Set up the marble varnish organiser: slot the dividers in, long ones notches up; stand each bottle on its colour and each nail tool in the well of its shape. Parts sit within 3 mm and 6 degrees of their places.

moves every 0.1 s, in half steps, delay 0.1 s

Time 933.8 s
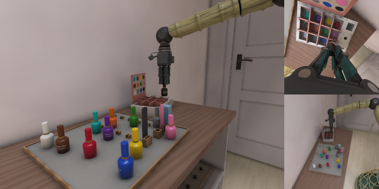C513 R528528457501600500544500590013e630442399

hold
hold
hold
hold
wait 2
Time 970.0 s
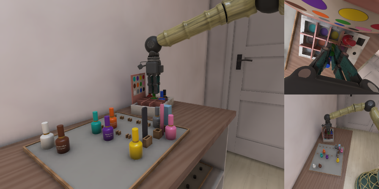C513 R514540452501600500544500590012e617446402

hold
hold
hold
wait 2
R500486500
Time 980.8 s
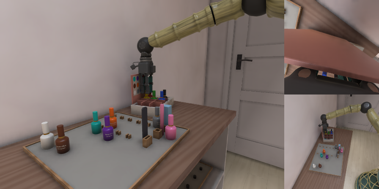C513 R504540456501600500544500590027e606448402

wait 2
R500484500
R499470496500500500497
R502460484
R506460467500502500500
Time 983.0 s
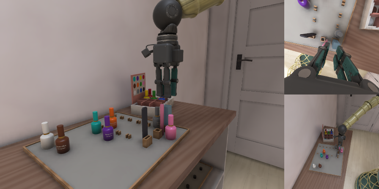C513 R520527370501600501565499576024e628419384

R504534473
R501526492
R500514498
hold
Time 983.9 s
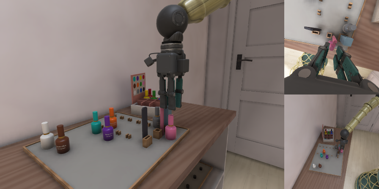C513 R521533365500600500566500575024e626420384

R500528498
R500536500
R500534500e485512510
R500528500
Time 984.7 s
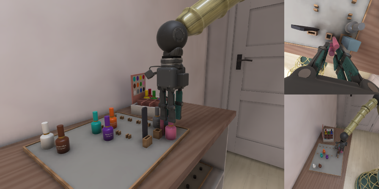C513 R521543365501600500566499575024e621421386

R500500500500500500477
hold
hold
hold
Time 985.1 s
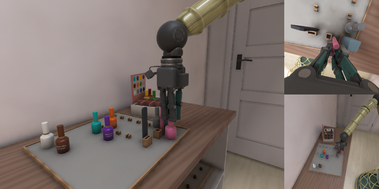C513 R521543365501600500566499575013e621422386

hold
hold
R500486498
R500470498
R500444498e527490492
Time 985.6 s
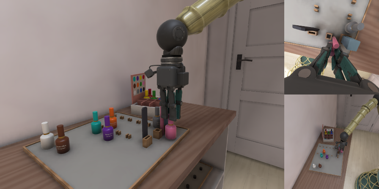C513 R521540365500600500566500575012e623421385

R500420500e537488489
R500404500e540484482
R500400500e537482479
R499412504e530486482
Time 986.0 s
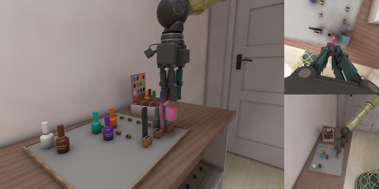C513 R521522366500600500566500575012e631418382

R498428516500498498500e525492488
R497450551500496498500e521508503
R495470583500494500500e519522518
R496484600500492500500e513530524
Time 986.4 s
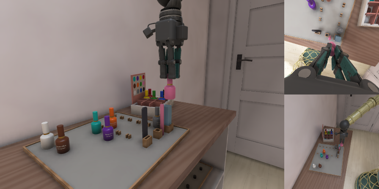C513 R521510376501600500564500577012e636419382

R496492605500492500500e508532525
R495494608502492500500e503530524
R494496606502492500500e497528523
R495496608502492500500e493528521
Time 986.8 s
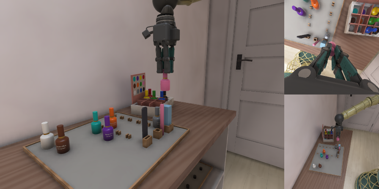C513 R520508399501600499559500581012e637426388

R495496608502492500500e491526519
R495496608502492500500e487524520
R494494606502492500500e482520519
R494496606502490500500e478520517
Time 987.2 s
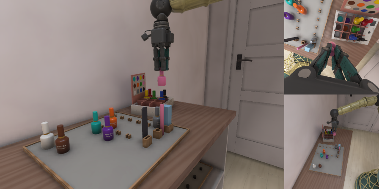C513 R520507422501600499554500584012e634432392

R494496606502490502500e474520516
R494496606502492502500e470520514
R494500604504492499500e464520515
R495512596504492499500
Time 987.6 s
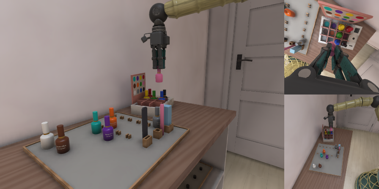C513 R519507445501600499548500588012e628436396

R495530583502494500500
R495552563502496500500
R496568547502496500500
R498572527e490532517
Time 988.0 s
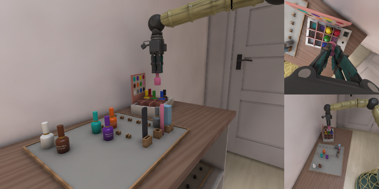C513 R519517460502600499545500589012e621442399

R497566510e498530514
R498546502
R500526498
R499508494
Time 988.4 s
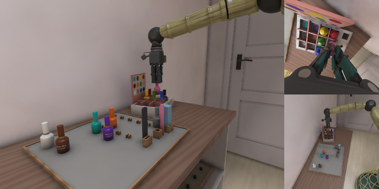C513 R519528462501600500544500590012e620446402

R499500494
hold
hold
hold
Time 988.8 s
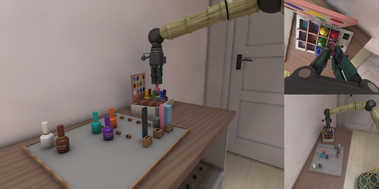C513 R519528461501600500544500590012e620446402

hold
R500500500
hold
hold
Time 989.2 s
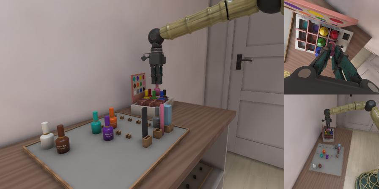C513 R519529462501600500544500590012e620446402

hold
hold
hold
hold
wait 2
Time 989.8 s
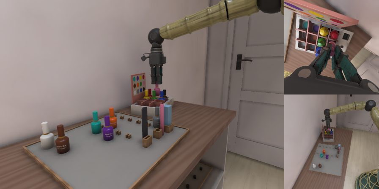C513 R519529462501600500544500590012e620446402

hold
R500502498
R500510498
R500520498
R500526498
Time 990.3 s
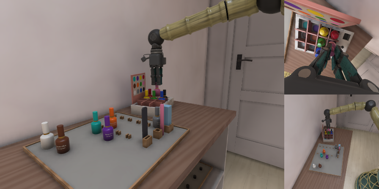C513 R519531462501600500544500590012e620447402

R500532500
R500534498
R500530498
R500520498
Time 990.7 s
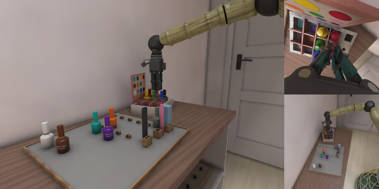C513 R519539462501600500544500590012e619449403

R500508498
hold
hold
R500500498500500500514
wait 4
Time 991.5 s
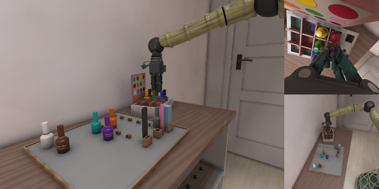C513 R519540462501600500544500590012e618449403

hold
hold
hold
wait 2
R500486500e508502501
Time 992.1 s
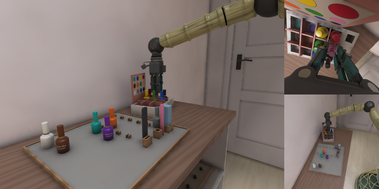C513 R519540462501600500544500590027e618449403

R500474498
R494464489
R485460476500500500505
R469468450
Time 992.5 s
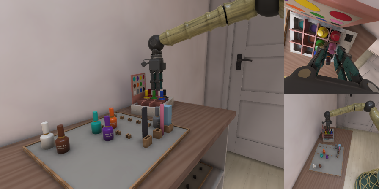C513 R518535460501600500544500590027e619447402

R451480426e480476487
R442490413e472478488
R441496409e468476484
R443498411e463474483
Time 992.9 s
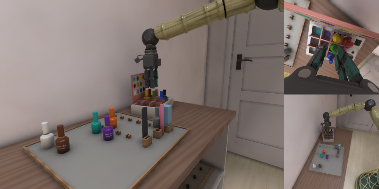C513 R507531445501600500544499590032e613441399

R441500411e459476481
R439500410e457476482
R441498407e455476480
R441496409e453476478
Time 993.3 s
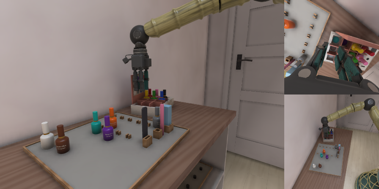C513 R494531426501600500545499590032e603436395

R441498411e448478475
R441500409e448478475
R441498411e446480473
R441498411e446482471
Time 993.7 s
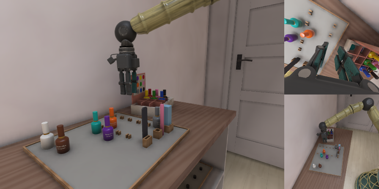C513 R481531407501600500545499590032e591431389

R446504415e446486471
R454514432e453492478
R469520452e464498487
R485524476e481506497
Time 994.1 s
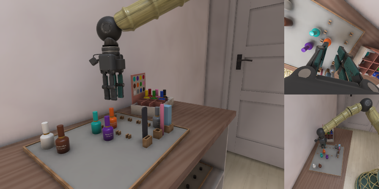C513 R470533391501600500544499590032e580429384

R495520493
R500510500
R502502500
hold
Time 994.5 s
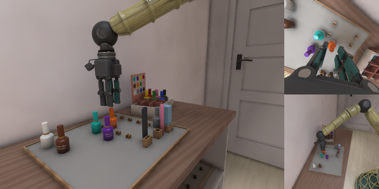C513 R469536389501600500545500590032e578430384

R500500498
hold
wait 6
R500508500
R500518500
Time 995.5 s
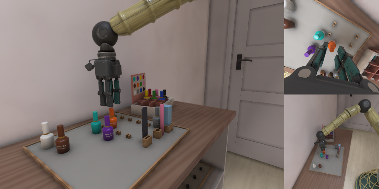C513 R469537389501600500544500590032e578430385

R500524500
R500524500
R502520500
R502514500
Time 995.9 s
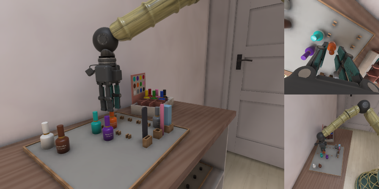C513 R469543389501600500544500590032e577431385

R500508498
hold
hold
R500498500500500502469
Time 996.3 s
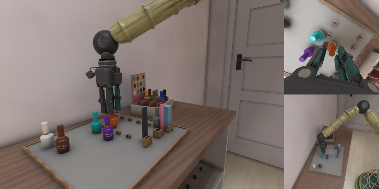C513 R469543389501600500544500590032e576432385

hold
hold
hold
hold
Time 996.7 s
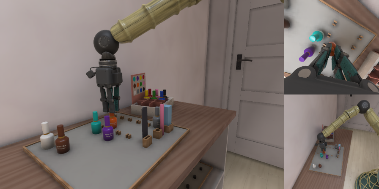C513 R469543389500600500544500590013e577432385

hold
R500486500
R502472502
R510456511e523490503
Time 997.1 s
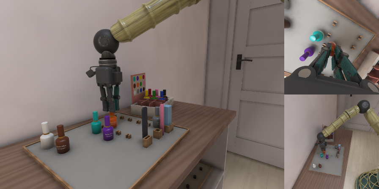C513 R469540389500600500544500590013e578431385

R520448526e535492507
R537454551e551496515
R554466571e562504524
R562474582e566510527
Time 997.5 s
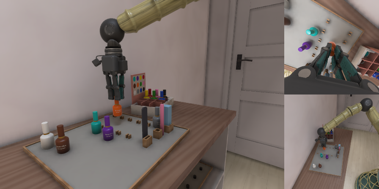C513 R479531402500600499544500590012e589430388

R564480584e564512525
R562482584502500498500e562514524
R562480584e560516522
R562482586e559518520
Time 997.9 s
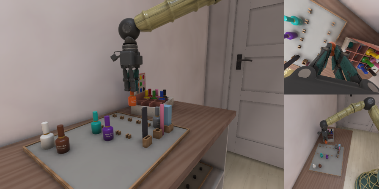C513 R491527418501600500544500590012e603433393

R564482586e557518518
R564484584e553518517
R559488579e547520516
R547500564
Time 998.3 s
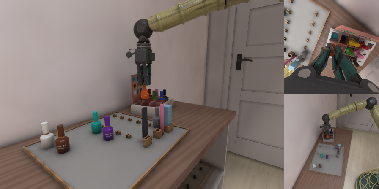C513 R504524436501600500544500590012e615438397

R532510544
R515516522
R505518505
R500512498
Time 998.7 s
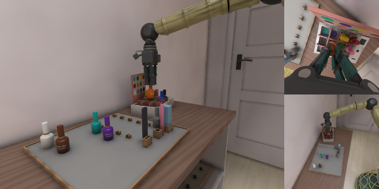C513 R509528442501600500544500590012e617440399

hold
hold
hold
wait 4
R500504498
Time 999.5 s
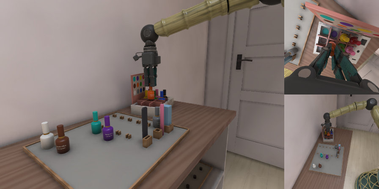C513 R509528442501600500544500590012e617440399

R500510498
R500520498
R500526498
R498534498e497516508
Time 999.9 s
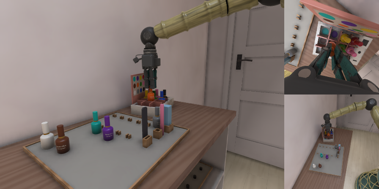C513 R509533442501600500544499590012e616441399

R498536498
R500530500
R502518500
R500506498
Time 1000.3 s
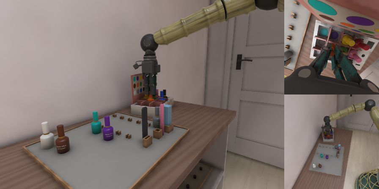C513 R509539442501600500544500590012e615444401

R500500498
hold
hold
R500500498500500500514
hold
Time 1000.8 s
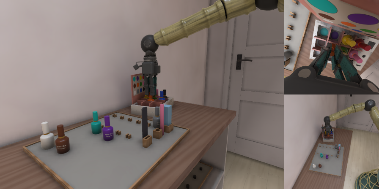C513 R509540442501600500544500590016e615444401

hold
hold
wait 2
R500486498
R499474496
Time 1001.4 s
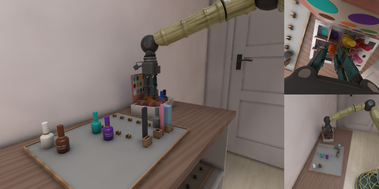C513 R509540442501600500544500590027e616444401

R500462486
R502460471500502500505
R506468441500504500500e525480488
R508478410500506500500e528478486
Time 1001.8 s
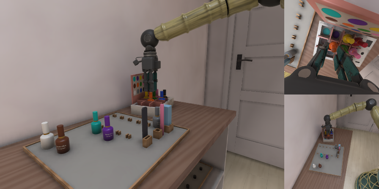C513 R509532438501600500545500589032e619440398

R508486396500508500500e526472484
R507490392500508500500e520468481
R509492392500508498500e516470482
R509494392498506498500
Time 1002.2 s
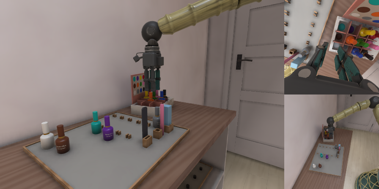C513 R510530416500600501550499587032e623433394

R507494392498506500500
R508500396498508500500e501472480
R507508416e496482486
R504518443498504500500e491490493
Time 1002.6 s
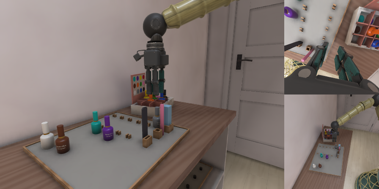C513 R512529393501600501554499584032e624427390

R500522472e492498499
R499520490e492506503
R500512498e495506505
Re498502502
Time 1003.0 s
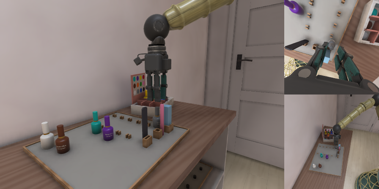C513 R512533388500600500555500583032e622427390

hold
hold
hold
hold
hold
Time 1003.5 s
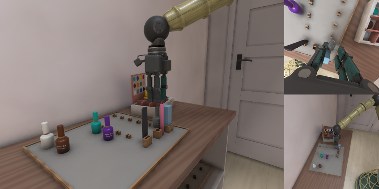C513 R512534388500600500555500583032e622427390

R500512498
R500526498
R498534500e487512508
R498534500e487512508
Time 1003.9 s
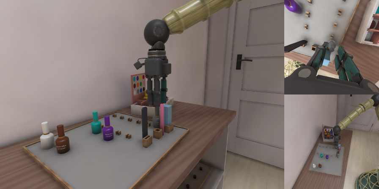C513 R512539388501600500555500583032e621428391

R500530500e489510508
R502520498e493506505
R502510498e496504503
Re498502500
